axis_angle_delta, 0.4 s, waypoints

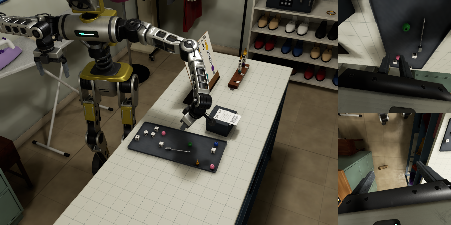R 357 -69 332, 0 0 -100, 0 100 0, 110. L 360 512 96, -21 -40 -89, 89 -46 0, 24. Base. Camera 1460 680 1113, -75 -16 -64, -18 98 -4

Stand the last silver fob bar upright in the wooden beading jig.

right position: 0.0 0.0 0.0
left position: 7.0 -5.5 -4.9; rotation: -0.30 0.08 0.95 26.1
